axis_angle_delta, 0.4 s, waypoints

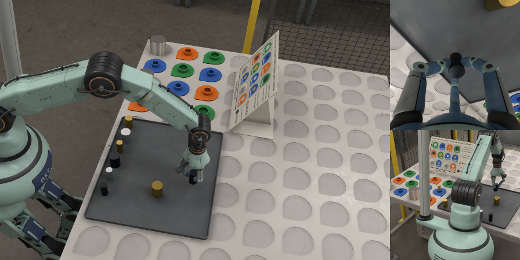R 591 90 81, 0 0 -100, -48 88 0, 25, tips 0 -17 145, 19 11 145, -20 10 145. Base. Camera 644 -793 1292, -5 67 -74, 99 16 7

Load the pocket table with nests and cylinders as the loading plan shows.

position: 0.0 0.0 0.1; gripper: 1.0; thumb: 0.0 2.2 -1.3; index: -3.0 -1.7 -2.0; middle: 3.0 -1.7 -2.0
base: -1.1 2.3 0.0
